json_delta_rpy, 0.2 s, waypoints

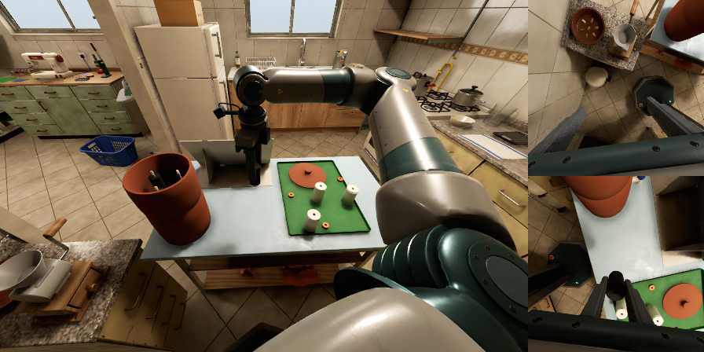R 502 -233 306, -1 0 -100, 65 -76 0, 34. L 366 483 500, 0 0 -100, 0 -100 0, 128. Base. Head -31 43. Camera 125 -41 687, 63 -37 -68, -51 -86 0

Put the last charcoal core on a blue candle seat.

{"right": {"position": {"x": 44.6, "y": 59.8, "z": 47.2}, "rotation": {"roll": 0.1, "pitch": -0.6, "yaw": 11.0}, "grip": 0.19}, "left": {"position": {"x": 0.1, "y": 0.0, "z": -0.2}}}
